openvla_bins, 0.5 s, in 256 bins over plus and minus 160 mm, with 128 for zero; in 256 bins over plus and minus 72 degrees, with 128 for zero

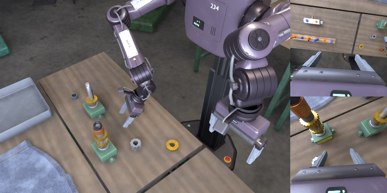R -97 99 1148, -49 70 52, -26 -68 68, 74. L 220 116 634, 4 69 72, -61 -56 57, 110. Base. Camera 993, -4 -69 -72

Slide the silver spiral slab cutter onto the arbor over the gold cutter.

164 191 100 128 136 135 173 128 128 128 128 128 128 255 128 128 128
